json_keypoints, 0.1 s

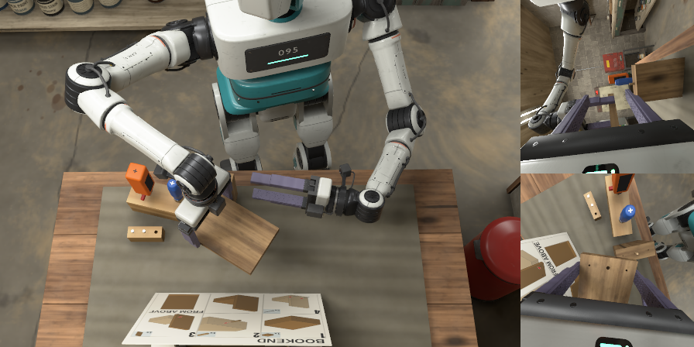R 475 -260 237, 0 -1 -100, -70 71 0, 120. L 426 -141 242, -41 -91 0, 1 -1 -100, 85. Base. Camera 890 -201 1401, -39 6 -92, 22 97 -3
{"right": {"points": [475.9, -259.7, 356.6, 524.5, -310.0, 236.7, 426.3, -210.6, 236.5]}, "left": {"points": [474.8, -31.7, 242.0, 426.0, -141.5, 189.7, 425.5, -141.0, 295.0]}, "base": [0.0, 0.0, 0.000]}

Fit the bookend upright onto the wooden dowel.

{"right": {"points": [468.5, -256.1, 363.6, 520.3, -286.1, 243.6, 417.1, -225.7, 243.5]}, "left": {"points": [474.1, -31.2, 241.8, 424.9, -140.9, 189.6, 425.0, -140.5, 295.0]}}
